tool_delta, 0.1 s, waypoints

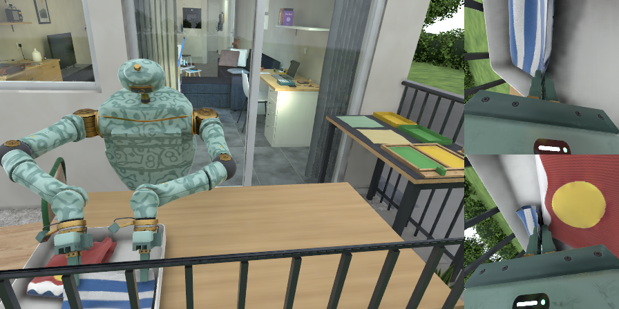R -378 627 520, 25 72 -65, -10 68 73, 4. L -213 645 559, 8 79 -61, -9 62 78, 5. Base. Camera 1461, 2 43 90, 100 -4 0

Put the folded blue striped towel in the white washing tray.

R500500500500500500510 L500500501500500500510 B500500500
